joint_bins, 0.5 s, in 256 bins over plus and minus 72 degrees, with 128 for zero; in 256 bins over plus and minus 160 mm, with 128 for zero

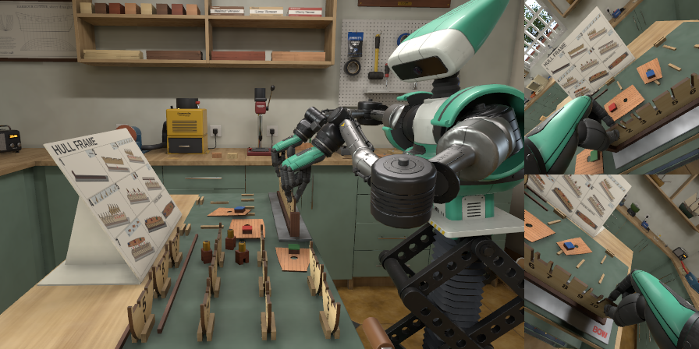R joints 119 78 -111 131 62 -60 55, 470 -231 103, 7 1 -100, 99 12 7, 0, tips 15 39 124, 16 53 126, 6 45 63, -10 43 56, -22 42 51. L joints 75 44 -67 134 41 -105 82, 432 91 104, 7 2 -100, -99 -13 -7, 0, tips 15 -39 124, 16 -54 126, 6 -45 63, -10 -43 56, -22 -42 51. Torso joints 241. Base. Camera 442 970 335, 8 -98 -19, -100 -8 1

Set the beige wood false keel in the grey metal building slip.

125 128 127 128 124 130 130 0 128 128 128 128 128 128 128 128 128 128 128 128 128 128 128 126 129 126 128 125 130 128 0 128 128 128 128 128 128 128 128 128 128 128 128 128 128 128 128 128 128 128
